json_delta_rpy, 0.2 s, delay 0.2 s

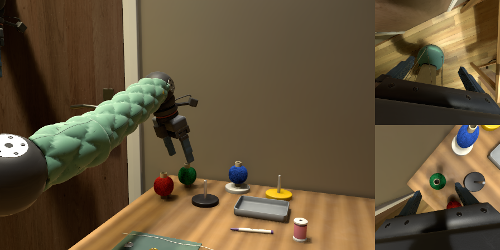R 861 -359 103, 34 0 -94, 0 -100 0, 84. L 443 -32 339, 0 0 -100, 0 -100 0, 110. Camera 315 -1173 362, 57 81 -17, 82 -58 0

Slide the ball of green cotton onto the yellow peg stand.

{"right": {"position": {"x": 3.1, "y": 0.2, "z": -6.9}}}
